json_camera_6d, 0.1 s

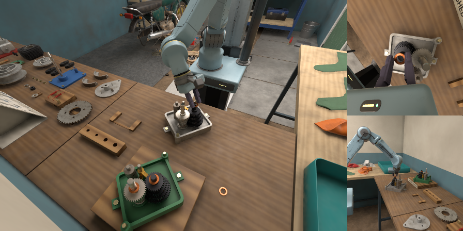R 72 -44 601, 37 86 37, -74 51 -45, 25. Base. Camera 538, -3 -69 -72
{"arm": {"position": [0.072, -0.044, 0.601], "rotation": [0.570, 0.104, -0.815, -0.735, 0.507, -0.450], "gripper": 0.025}, "base": [0.000, 0.000, 0.000]}

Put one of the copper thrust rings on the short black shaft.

{"arm": {"position": [0.072, -0.043, 0.602], "rotation": [0.570, 0.104, -0.815, -0.735, 0.507, -0.450], "gripper": 0.000}, "base": [0.000, 0.000, 0.000]}
